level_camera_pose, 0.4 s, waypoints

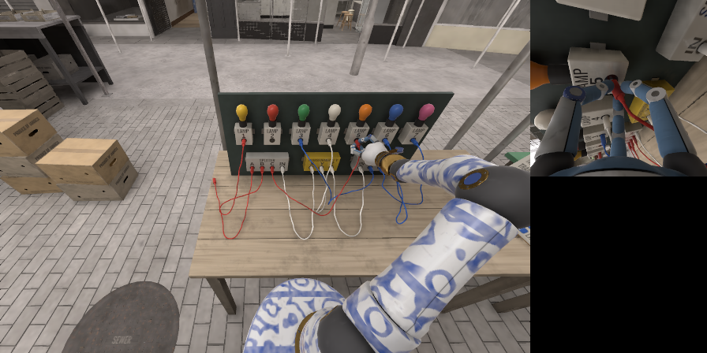R 391 517 683, -14 32 94, -33 88 -35, 14, tips 0 -16 147, 11 6 147, -14 8 146. Base. Head 0 46. Camera 773, 0 72 70, 100 0 0
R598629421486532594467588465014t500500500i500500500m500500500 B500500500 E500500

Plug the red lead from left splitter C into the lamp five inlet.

R598629422485538591468585459000t500521488i477486482m526485482 E499500
